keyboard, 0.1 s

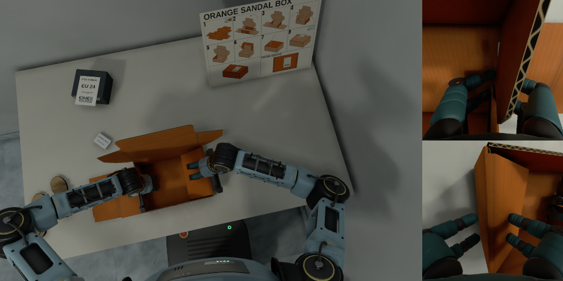R -27 1056 126, -30 95 -7, -93 -31 -22, 42, tips 19 -29 113, 19 29 113, -19 29 113, -19 -28 113. L -241 1107 74, 0 100 0, -97 0 -24, 0, tips 18 14 119, 19 -2 124, -19 -7 122, -19 7 121. Base. Camera 1118, 0 98 22, 100 0 0

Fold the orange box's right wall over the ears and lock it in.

R> a1 f5 s1 i1 l2 x2 thumb 0 1 -2 ring 0 2 -2
